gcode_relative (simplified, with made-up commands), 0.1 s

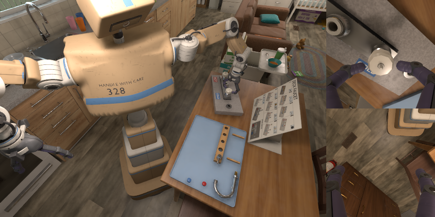R 296 -336 1163, 0 0 -100, 0 100 0, 126, tips 0 -74 146, 0 74 147. L -42 701 857, 0 -1 -100, 97 23 0, 52, tips 0 35 133, 0 -34 133. Base. Camera 618 -26 1663, -62 20 -76, 33 94 -2

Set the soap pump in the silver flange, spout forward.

T1 G91 G1 X-0.3 Y-0.1 Z0.1
T2 G91 G1 X9.0 Y-7.8 Z7.1 A0.2 B0.0 C1.1 S40.7
